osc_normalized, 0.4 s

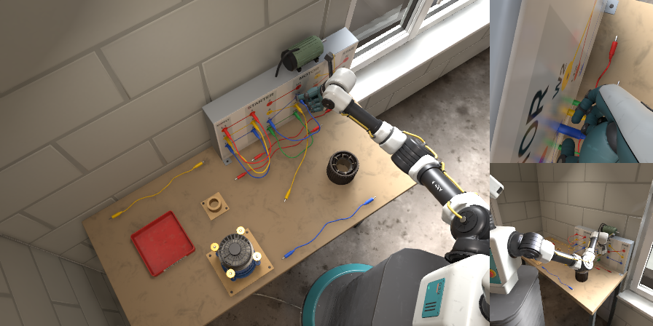R 557 -569 159, 81 31 -50, -33 -46 -82, 12, tips 17 28 107, 18 66 108, 7 44 73, -10 41 63, -22 40 57. Base. Camera 414 201 1418, 18 -35 -92, -94 -35 -5

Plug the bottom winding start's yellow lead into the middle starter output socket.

[-0.122, 0.007, 0.045, 0.000, 0.000, 0.000, 0.76, 0.000, 0.000, 0.000, 0.000, 0.000, 0.000, 0.000, -0.001, 0.007, 0.000, -0.001, 0.008, 0.006, -0.001, 0.007, 0.000, 0.000, 0.000]
